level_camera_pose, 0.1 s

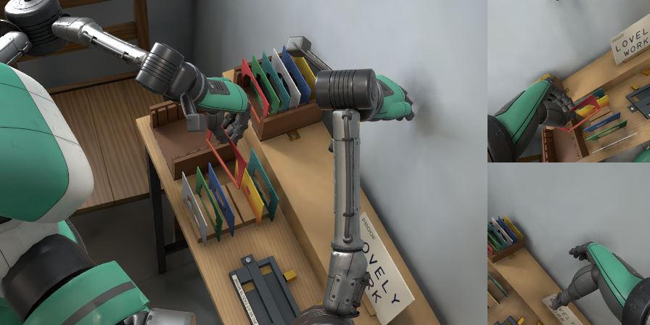R 243 898 609, 0 100 0, 75 0 67, 96, tips 15 -12 123, 21 106 124, 4 106 125, -13 107 122, -28 104 102. L 45 1046 674, 6 99 -11, -92 1 -40, 0, tips 15 -39 124, 21 -54 126, 4 -53 125, -13 -50 122, -28 -50 109. Camera 1254, 6 86 51, 100 -7 0
R561724402500600500575500567096t500500500i500500500m500500500r500500500l500500500 L511762419506599489408501460000t500500500i500500500m500500500r500500500l500500500

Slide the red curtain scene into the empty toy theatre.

L501761429507599490407503464000t500497499i500502499m500501500
